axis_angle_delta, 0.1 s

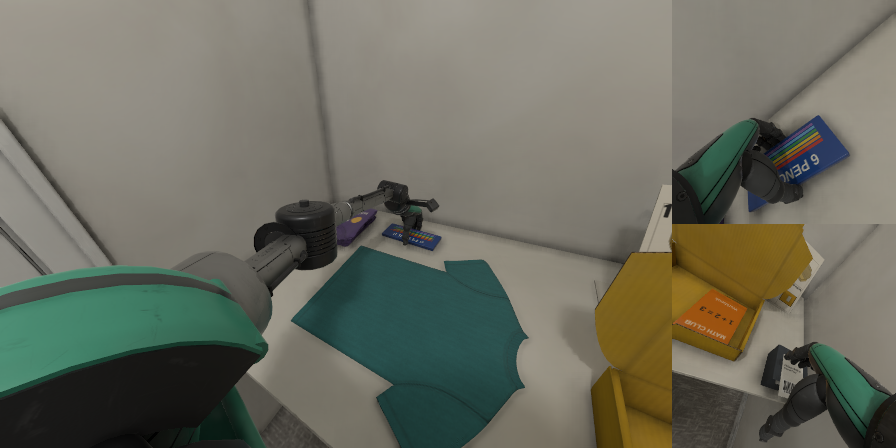R 314 -445 167, 1 -1 -100, 100 0 1, 96, tips 15 -12 123, 21 106 124, 4 106 125, -13 107 122, -28 104 102. L 718 444 15, 0 0 -100, -98 -17 0, 71, tips 15 -7 125, 21 -92 126, 4 -94 125, -13 -93 122, -28 -92 108. Base. Head 49 26. Camera 128 69 494, 52 68 -52, 74 -66 -11

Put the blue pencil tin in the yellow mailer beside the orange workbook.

right position: 0.0 0.0 0.0
left position: 0.0 0.0 0.0; rotation: -0.42 0.87 0.25 0.1; gripper: 5.6; thumb: 0.1 -1.7 -0.1; index: -0.1 1.1 0.0; middle: 0.0 0.4 0.0; ring: 0.0 0.2 0.0; little: 0.0 0.3 0.1
base: 0.0 0.0 0.0
